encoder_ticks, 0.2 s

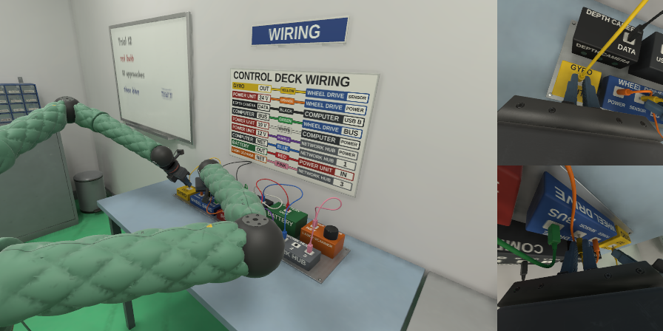R joints 90 26 -94 100 79 -46 15, 822 139 72, 30 57 -76, -89 46 -1, 11. L joints 113 53 -121 119 55 -67 90, 795 288 71, 59 15 -79, 25 -97 0, 10. Torso joints 525. Base. Camera 299 -764 587, 60 73 -34, 78 -62 4
3073,2347,978,3182,2942,1519,2224,11,3328,2651,666,3402,2676,1283,3074,10,525,0,0,2048

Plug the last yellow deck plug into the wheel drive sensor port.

3064,2346,975,3179,2935,1524,2223,0,3317,2649,666,3399,2668,1285,3083,0,525,0,0,2048
